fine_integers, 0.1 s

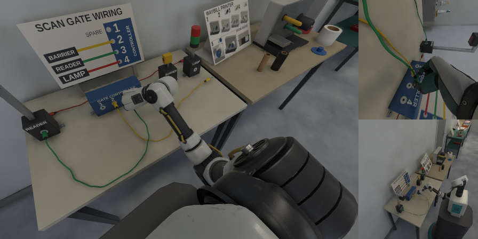R 554 -196 91, 74 -7 -67, 10 100 0, 4, tips 15 33 124, 16 59 125, 7 45 63, -10 43 56, -22 42 51. Base. Head -40 52. Camera 74 -52 612, 43 -40 -81, -64 -77 3
55362,-19621,9092,1131,22991,-517,359,1529,3309,12400,1580,5867,12529,690,4470,6288,-1038,4319,5570,-2194,4187,5088,0,0,0,-6961,9016

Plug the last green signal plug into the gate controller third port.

56208,-19710,6211,1168,23091,-446,0,1658,4507,12015,1802,4642,12120,683,4392,6337,-1052,4347,5527,-2126,4118,5094,-13,-11,-4,-6950,9018
